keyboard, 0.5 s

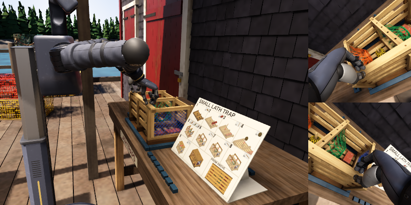R -19 317 1138, 1 100 0, 94 -1 34, 9, tips 15 32 124, 24 56 126, 6 56 125, -10 40 66, -22 39 60. L -113 316 1398, 1 100 0, -94 1 -33, 4, tips 15 -35 125, 24 -51 126, 6 -56 125, -10 -40 66, -21 -39 60. Base. Camera 545, 0 27 96, 100 -2 0

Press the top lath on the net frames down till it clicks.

R> f2 thumb 0 -4 0 index 0 3 0 middle 0 2 0 L> f3 x4 thumb -1 -4 0 index 0 1 0 middle 0 3 0
